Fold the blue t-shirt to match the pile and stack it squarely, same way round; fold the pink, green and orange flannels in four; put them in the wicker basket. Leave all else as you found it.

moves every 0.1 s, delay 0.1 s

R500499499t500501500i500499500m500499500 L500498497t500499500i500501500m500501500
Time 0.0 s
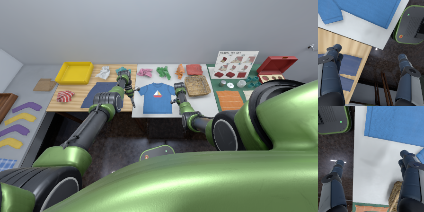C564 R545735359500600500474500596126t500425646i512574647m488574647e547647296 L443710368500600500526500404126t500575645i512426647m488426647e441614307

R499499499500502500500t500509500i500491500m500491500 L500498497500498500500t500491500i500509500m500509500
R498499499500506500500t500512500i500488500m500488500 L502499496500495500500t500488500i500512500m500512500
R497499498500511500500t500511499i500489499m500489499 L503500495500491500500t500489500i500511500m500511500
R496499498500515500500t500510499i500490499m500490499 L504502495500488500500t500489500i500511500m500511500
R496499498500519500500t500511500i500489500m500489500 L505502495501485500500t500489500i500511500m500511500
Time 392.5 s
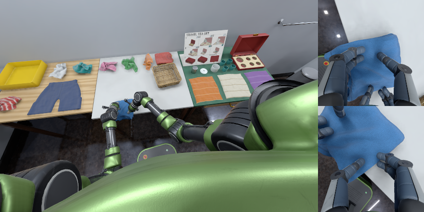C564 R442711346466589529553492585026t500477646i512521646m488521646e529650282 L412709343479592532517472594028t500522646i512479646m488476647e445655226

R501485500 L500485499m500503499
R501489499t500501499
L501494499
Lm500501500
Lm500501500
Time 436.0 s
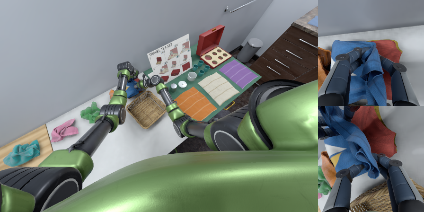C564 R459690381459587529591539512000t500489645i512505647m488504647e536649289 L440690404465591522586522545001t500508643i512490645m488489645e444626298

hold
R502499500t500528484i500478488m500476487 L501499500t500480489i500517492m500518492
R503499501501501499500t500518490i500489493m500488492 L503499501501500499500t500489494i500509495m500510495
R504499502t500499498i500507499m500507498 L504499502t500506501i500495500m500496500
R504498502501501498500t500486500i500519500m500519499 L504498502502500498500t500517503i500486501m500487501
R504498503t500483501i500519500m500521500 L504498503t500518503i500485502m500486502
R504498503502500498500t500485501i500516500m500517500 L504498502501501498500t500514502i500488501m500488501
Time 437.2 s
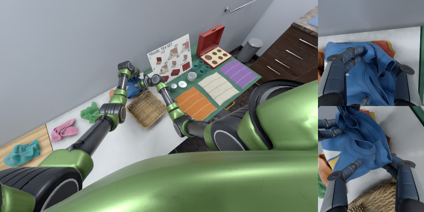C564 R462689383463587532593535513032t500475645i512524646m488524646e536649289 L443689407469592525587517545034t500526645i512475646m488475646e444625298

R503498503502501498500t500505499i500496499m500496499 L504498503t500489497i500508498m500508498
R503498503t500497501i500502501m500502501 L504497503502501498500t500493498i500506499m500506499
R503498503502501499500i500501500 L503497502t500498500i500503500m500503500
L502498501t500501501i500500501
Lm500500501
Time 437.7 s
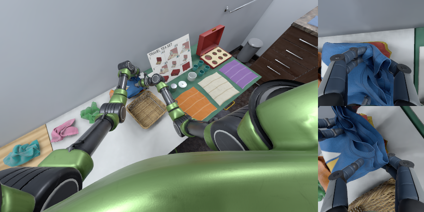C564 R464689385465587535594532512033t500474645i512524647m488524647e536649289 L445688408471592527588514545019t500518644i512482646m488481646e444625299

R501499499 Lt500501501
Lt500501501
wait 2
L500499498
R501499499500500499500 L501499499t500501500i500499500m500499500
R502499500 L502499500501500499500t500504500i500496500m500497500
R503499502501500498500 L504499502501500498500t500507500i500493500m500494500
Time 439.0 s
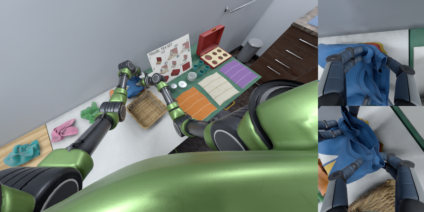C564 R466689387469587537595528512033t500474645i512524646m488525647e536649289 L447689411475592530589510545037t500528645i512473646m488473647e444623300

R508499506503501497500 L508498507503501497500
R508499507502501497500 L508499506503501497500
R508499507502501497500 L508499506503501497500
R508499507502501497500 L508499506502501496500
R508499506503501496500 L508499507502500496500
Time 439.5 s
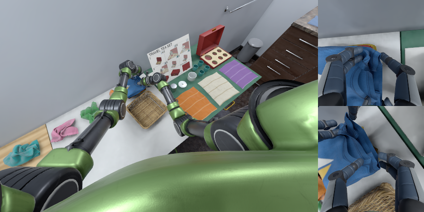C564 R470689390473587541596524511033t500474645i512524646m488525647e536649290 L451689414479592534590504544037t500528645i512473646m488473647e445621303

R509499506503501496500 L508498506503500496500
R509498505503501496500 L508498505503501497500
R508497505503501497500 L508497504503501497500
R507496504503501497500 L507496504503501497500
R506497503502501497500 L506496503502501497500
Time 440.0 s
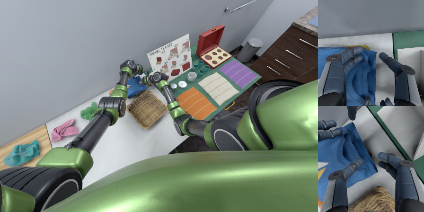C564 R473688393478587545598519511033t500474645i512524646m488525647e536649290 L454688418484591537590498543038t500528645i512473646m488473647e445618304

R504497502502501498500 L504497501502501498500
hold
hold
hold
hold
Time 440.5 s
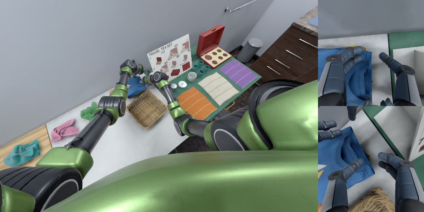C564 R475687394481586547598516510033t500474645i512524646m488525647e536649290 L456688419487591539591495542038t500528645i512473646m488473647e445618304

hold
R500491499 L500490497
R500482498 L500481497
R500472496 L499472494
R501468493499500499500 L497468491499500500500
R502468489498499498500 L492469482498500500500
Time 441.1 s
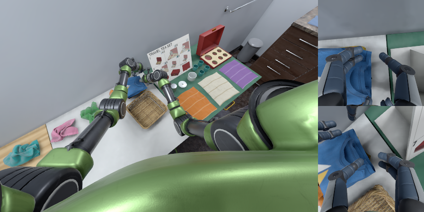C564 R475680393481587546598516510033t500474645i512524646m488525647e536649290 L456680417487591539591495542038t500528645i512473646m488473647e445622301

R503469486497499498500 L486470475497499500500
R504473481497499498500 L479475465497499500500
R505475478496499498500 L475477458496499500500
R506479475496499497500 L471481453496500501500
R506481475496498497500 L469484451496500501500
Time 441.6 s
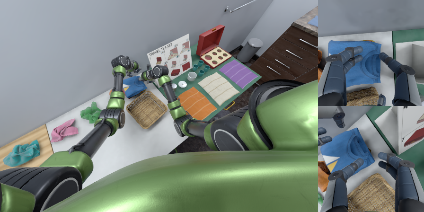C564 R477669386483589542598514511033t500474645i512524646m488525647e537649289 L447670404486593535590497543038t500528645i512473646m488473647e442633291

R506486476 L469488452497500501500
R507488477497499498500 L470490454497499500500
R507490479497499498500 L471492456497499500500
R507491480496499498500 L472493457
R507492480496499498500 L471494457498499500500
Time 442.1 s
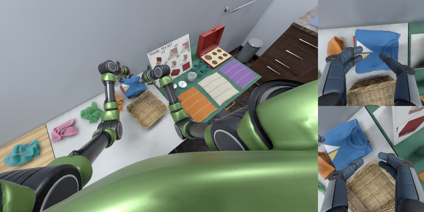C564 R479664377485591538599511512033t500474645i512524646m488525647e538650286 L434666385486594532590499543038t500528645i512473646m488473647e437642278

R507492480497499499500 L472494457498499500500
R507493480497499499500 L471494457
R507493481497499499500 L471495457498499500500
R507494481497499498500 L470496458498498500500
R507495482497499498500 L471497458
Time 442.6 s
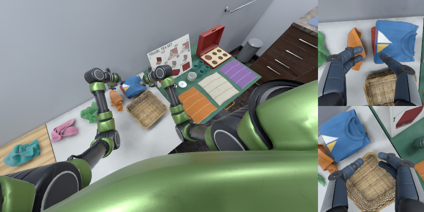C564 R482661369486593533599510513033t500474645i512524646m488525647e539651283 L422663367486594530589500545038t500528645i512473646m488473647e434647267

R507496483497499498500 L471497459
R507497484497499499500 L473498462498499500500
R507498486 L477498468
R505499489 L483499475
R503499493499500500500 L490499485
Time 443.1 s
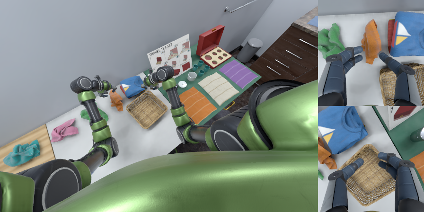C564 R485660363487595530599509514033t500474645i512524646m488525647e541652280 L411663353485595528589500546038t500528645i512473646m488473647e432650258

hold
R501499499
L500499499
hold
hold
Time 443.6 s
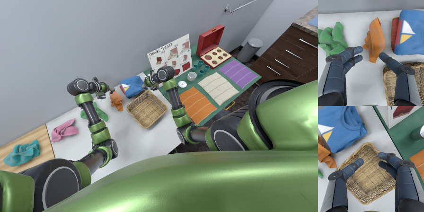C564 R485660362487595529599509514033t500474645i512524646m488525647e541652280 L410663351485595527589501546038t500528645i512473646m488473647e432650257

B499503504
B495513515
B490527530
B484540545
B480550556
B477555563
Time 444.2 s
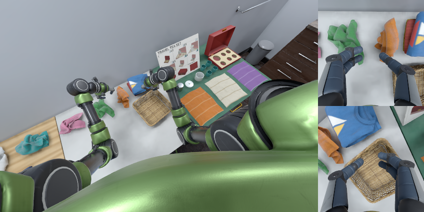C564 R484661361487595529599509514033t500474645i512524646m488525647e535652277 L409663350485595527589501546038t500528645i512473646m488473647e427650252

B476556564
R503500499500500500500 B477552561
L504498500500500501500 B481545552
B486534540
B492521525
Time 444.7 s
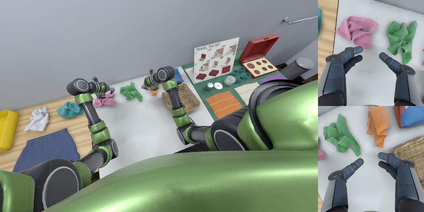C564 R486660362488595529599508514033t500474645i512524646m488525647e540652280 L411663351486595527589500546038t500528645i512473646m488473647e432650257

L504500502
hold
hold
hold
hold
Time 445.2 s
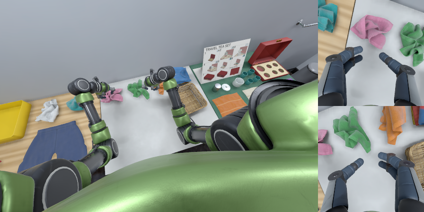C564 R485661362487595529599509514033t500474645i512524646m488525647e540652279 L410663351485595527589501546038t500528645i512473646m488473647e431650257

hold
hold
hold
hold
hold
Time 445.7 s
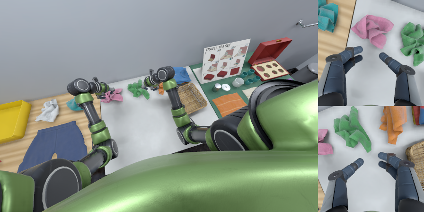C564 R485660362487595529599509514033t500474645i512524646m488525647e541652280 L410663351485595527589501546038t500528645i512473646m488473647e432650257

hold
R500499499
hold
R498499499t500501500m500499500 L500499501
R492500497500502501500 L500500505499500500500t500492498i500505499m500506498
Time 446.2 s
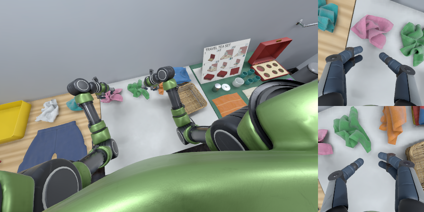C564 R485660362487595529599509514033t500474645i512524646m488525647e541652280 L410663351485595527589501546038t500528645i512473646m488473647e432650257

R483500496499504502500 L500500512498499500500t500497500i500503500m500503500
R473502494498506502500 L501501518497499500500t500491498i500507499m500507499
R464503493498508503500 L501502524497498500500t500502501i500499501m500499501
R458505492497510504500 L501505528496498499500i500499501m500499501
R455506492497511504500 L501507530496498499500
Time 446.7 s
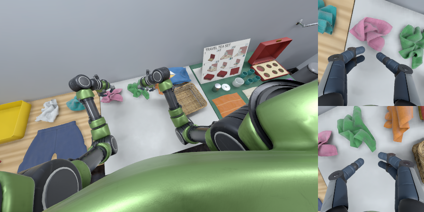C564 R475661360487595528599511507032t500475645i512524646m488524647e537652280 L410664357485596523588503547028t500522644i512477646m488478646e430648265

R454508494497511504500 L502508530495498499500
R454509495497511504500 L502509529495498500500
R455511495498511505500 L503510528495498500500
R456512495498511505500 L504512527496498500500
R457513496498510505500 L504512526496498499500
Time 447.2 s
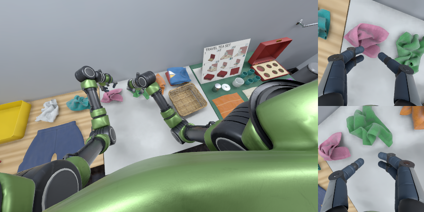C564 R456665358486596526598517490032t500475645i512524646m488524647e531650281 L411668370485598515587505550032t500525645i512476647m488476647e429642276

R458514497497509505500 L505513525496497499500
R459516499498506506500 L506515524496494499500
R460518500498502507500 L506517523495492498500
R461521502499500507500 L507520523495491498500
R462523503499499507500 L508521522496490497500
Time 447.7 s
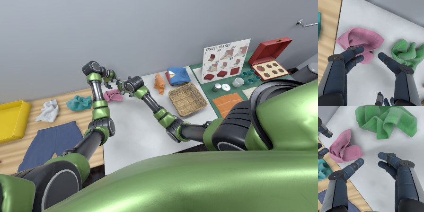C564 R438672358481595524595524480032t500475645i512524646m488524647e524648284 L413675380486599507583507556032t500525645i512476647m488476647e429635286

R464525504499499507500 L508523520496490498500
R468524504499499506500 L507522517497491498500
R475520503499500505500 L507519513497493498500
R482515502500500504500 L506514509498495499500
R490508501 L504508504
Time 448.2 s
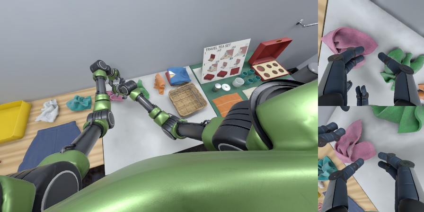C564 R424682360474594522593531480032t500475645i512524646m488524647e519645286 L416684388489599499575509565032t500525645i512476647m488476647e429629293

R496503500
hold
L501499499
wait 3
L501499500
hold
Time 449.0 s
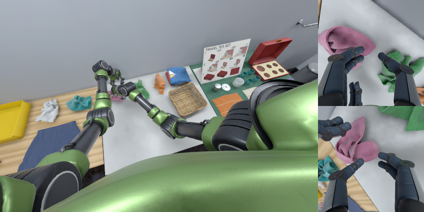C564 R422684360472593522592532480032t500475645i512524646m488524647e519645287 L416686389489599499574509566032t500525645i512476647m488476647e429629293

hold
L501499500
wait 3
R500503499 L501502499
R500507500 L501506499
R500513500 L501513499
R500517500 L501517499
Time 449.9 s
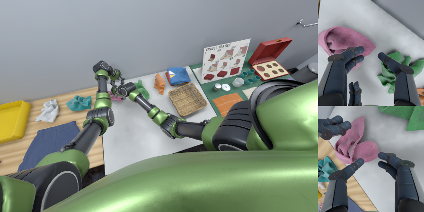C564 R422686360472593522593532480032t500475645i512524646m488524647e519645287 L416688389489599499574509566032t500525645i512476647m488476647e429629294

R500521499 L501521499
R500523499 L501522499
R500523499 L501523499
R501521499 L501521499
R501518499 L500518499
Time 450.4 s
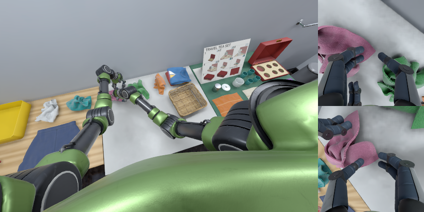C564 R422696360472593522593532480032t500475645i512524646m488524647e518645287 L416697389489599499574509566032t500525645i512476647m488476647e429628295

R501513499 L500513499
R501508499 L501508498
hold
hold
L501499499
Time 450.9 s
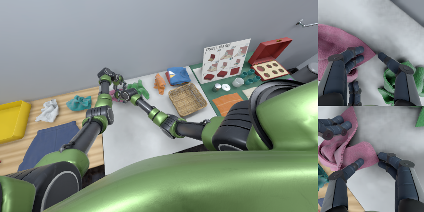C564 R422699360472593522592532480032t500475645i512524646m488524647e518645287 L416701389489599499574509566032t500525645i512476647m488476647e429627295

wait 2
R500500500t500505500i500495500m500495500 L500499498t500496500i500505500m500505500
R498500500 L499499498
R497500500t500505500i500495500m500495500 L498499497t500496500i500505500m500506500
R497501500t500505500i500495500m500495500 L498499497t500496500i500505500m500506500
R497501500t500505500i500495500m500495500 L498500496t500496500i500505500m500506500
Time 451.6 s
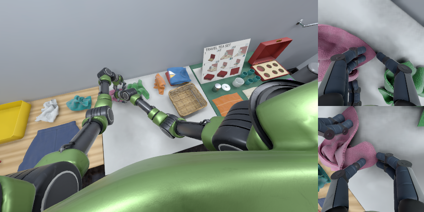C564 R421700360472593522592532480021t500481646i512519646m488518647e517644288 L415701389489599499574509566021t500520645i512482647m488482647e428627295

R497501500t500505500i500495500m500495500 Lt500496500i500505500m500506500
R497501500t500505500i500495500m500495500 L499500497t500496501i500505500m500506500
R497501500t500505500i500495500m500495500 L499500497t500496500i500505500m500506500
R497502500t500505500i500495500m500495500 L499500497t500495500i500505500m500506500
R497502500t500506500i500495500m500494500 L499500497t500495500i500505500m500506500
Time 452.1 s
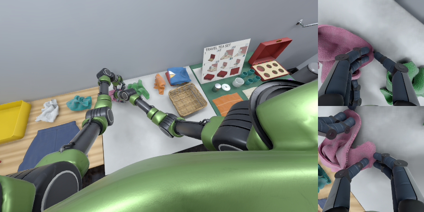C564 R419700361472593522592532480008t500487646i512513647m488511647e516644289 L414701388489599499574509566007t500514645i512489647m488490647e428628294

R497502500t500506500i500494500m500494500 L499501497t500495500i500505500m500506500
R498502500t500502499i500493499m500494499 L498501497t500495500i500506500m500506500
Rt500501499i500492499m500493499 Lt500495500i500506500m500506500
Ri500491498m500492499 Lt500494500i500506500
R500502499i500491498 Lt500497499i500503499m500502499
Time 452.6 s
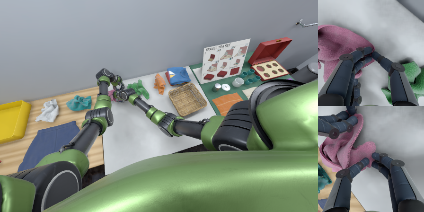C564 R418701361472593522592533480004t500487647i512509648m488506648e515643289 L414701388489599499574509566000t500510647i512494648m488496648e427629294

Ri500496498m500496498 Lt500485493i500512495m500511495
Rt500514494i500488494m500489494 Lt500475486i500520490m500519490
Rt500524488i500481490m500482490 Lt500469481i500525486m500524487
Rt500531482i500475486m500476486 Lt500472482
Ri500476487 Lt500475484
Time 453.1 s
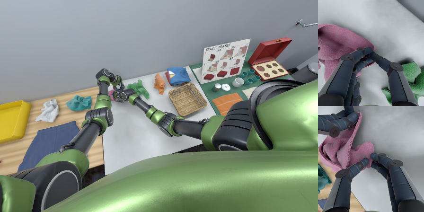C564 R418701361472593522592533480000t500489645i512507647m488504647e515643289 L414701388489599499574509566000t500502643i512497647m488501646e428629294

Rt500528484
Rm500477487
hold
R501500499 L501499499
R501497499 L501497499
R501493499 L501493499
R501489499 L501489499
R502486499 L501485498
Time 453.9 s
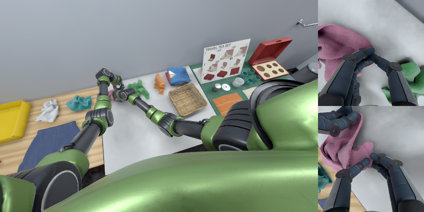C564 R418699361472593522593532480000t500489645i512506647m488504647e515643289 L414700387489599499574509566000t500501642i512501646m488503645e428629293

R503484498 L500483498
R506483498 L499483497
R507484497 L497484497
R508486497 L496486497
R507489497 L496488497t500499501i500500499m500498500
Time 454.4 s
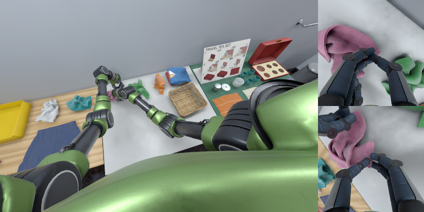C564 R420693360472593522592532480000t500489645i512506647m488504647e517644287 L413693387489599499574509566000t500501642i512501646m488503645e428630291

R506492497
L499495498t500499500
Lt500501500i500501499m500499499
Lm500499500
Li500502499m500500499
Lt500503500i500501499m500498500
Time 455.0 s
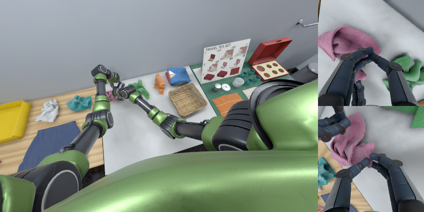C564 R421691360472593522593532480000t500489645i512506647m488504647e518645287 L412691386489599499574509566000t500503643i512496646m488498645e427631291

Lt500503501i500500499m500498501
Lt500503501m500498501
Lt500503501m500497501
L503500499500501499500t500511502i500493501m500490502
L504500500501501499500t500521502i500482501m500480502
L505500500501502498500t500524502i500479501m500480501
L505500500t500517500i500483500m500482500
L505500500501502499500t500508500i500491500m500490500
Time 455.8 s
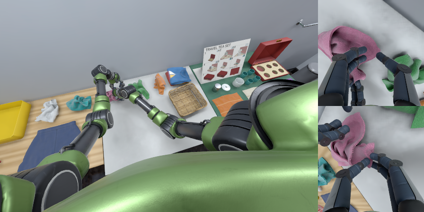C564 R421691360472593522593532480000t500489645i512506647m488504647e518645287 L413692386491600500576507565031t500526645i512477647m488478647e427631291

L504500500501502499500
L505500500502502499500
L505500499502502499500
L505500499501502499500t500499501
L505500499501502498500m500501500
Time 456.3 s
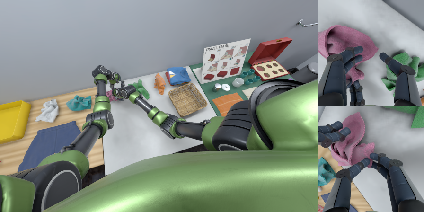C564 R421691360472593522593532480000t500489645i512506647m488504647e518645287 L415692387492600502577505563038t500528645i512474647m488473647e428631290

L505500500501502498500t500499500i500500499
L504501500i500501500
L503502500
L502504499
L501507499
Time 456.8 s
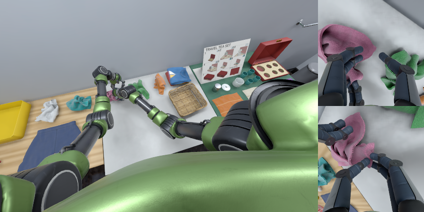C564 R421691360472593522593532480000t500489645i512506647m488504647e518645287 L416693387494600503579503562036t500527645i512474647m488474647e428631291

L501510499
L501512499
L501513499
L501512499
L501511499
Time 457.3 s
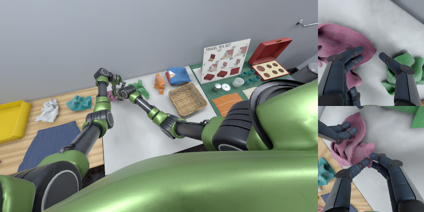C564 R421691360472593522593532480000t500489645i512506647m488504647e518645287 L416699387494600503579503562036t500527645i512475647m488474647e428631291

L501509499
L501507499
hold
hold
hold
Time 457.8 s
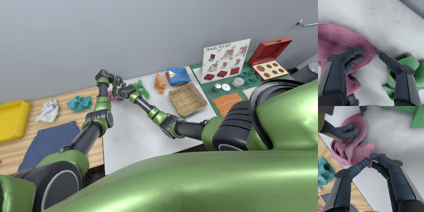C564 R421691360472593522593532480000t500489645i512506647m488504647e518645287 L416701387494600503579503562036t500527645i512475647m488474647e427630292

L500501499t500495500i500505500m500506500
L499501498
L498500497t500495500i500505500
L498500496t500495500i500505500m500505500
L498500496t500495500i500505500m500505500
L498501497t500495500i500505500m500505500
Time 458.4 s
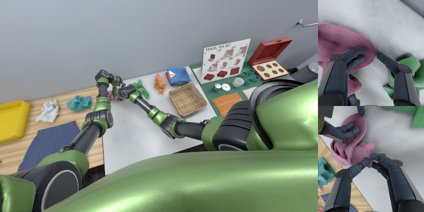C564 R421691360472593522593532480000t500489645i512506647m488504647e518645287 L415701387494600503579503562023t500520645i512481647m488480647e427630291

L499501497t500495500i500505500m500505500
L499500497t500495500i500505500m500505500
L499500496t500495500i500505500m500504500
L499500496t500495500i500506500m500504500
L499501496t500495500i500506500m500504500
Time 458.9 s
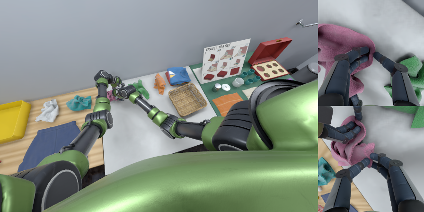C564 R421691360472593522593532480000t500489645i512506647m488504647e518645287 L414701386494600503579503562008t500513645i512488647m488487646e427631291

L499501496t500495500i500506500m500504501
L499501496t500495500i500506500m500504501
L499501496t500494499i500507499m500504500
L499501497t500498499i500507499m500505500
Li500505499m500506500
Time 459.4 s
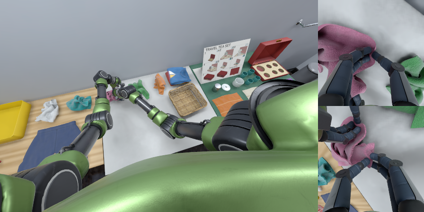C564 R421691360472593522593532480000t500489645i512506647m488504647e518645287 L413701385494600503579503562001t500510647i512493648m488492647e426632290

Li500503499
Li500504498m500502499
Lt500486494i500511495m500509496
Lt500476487i500519490m500517491
Lt500469481i500525486m500522487
Lt500470482m500522488
hold
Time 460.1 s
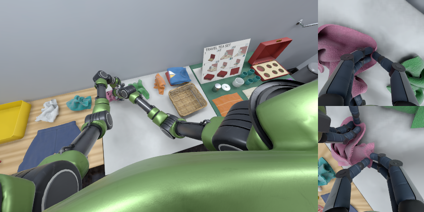C564 R421691360472593522593532480000t500489645i512506647m488504647e518645287 L413701385494600503579503562000t500510646i512496647m488495646e426632290

hold
L501498499
L501495499
L501491498
L501487498
L500483498
L499482499
